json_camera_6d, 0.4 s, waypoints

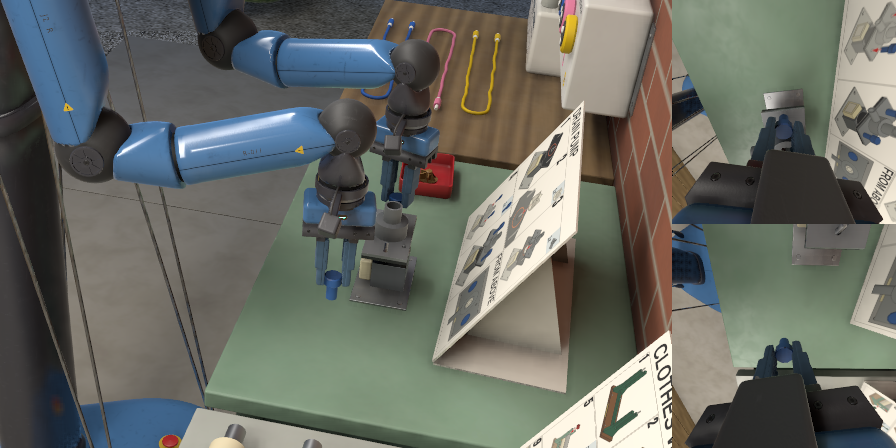R -4 68 1285, -8 84 53, 100 6 6, 24. L 99 -47 1485, -7 84 54, 88 31 -36, 25. Base. Camera 1717, 8 -84 -53
{"right": {"position": [-0.004, 0.068, 1.285], "rotation": [-0.016, -0.534, 0.846, 0.997, 0.058, 0.055], "gripper": 0.024}, "left": {"position": [0.099, -0.047, 1.485], "rotation": [0.474, -0.445, 0.760, 0.877, 0.312, -0.365], "gripper": 0.025}, "base": [0.000, 0.000, 0.000]}

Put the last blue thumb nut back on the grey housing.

{"right": {"position": [-0.004, 0.068, 1.285], "rotation": [-0.016, -0.534, 0.845, 0.997, 0.057, 0.055], "gripper": 0.000}, "left": {"position": [0.098, -0.048, 1.484], "rotation": [0.990, -0.003, 0.139, 0.118, 0.540, -0.834], "gripper": 0.014}, "base": [0.000, 0.000, 0.000]}
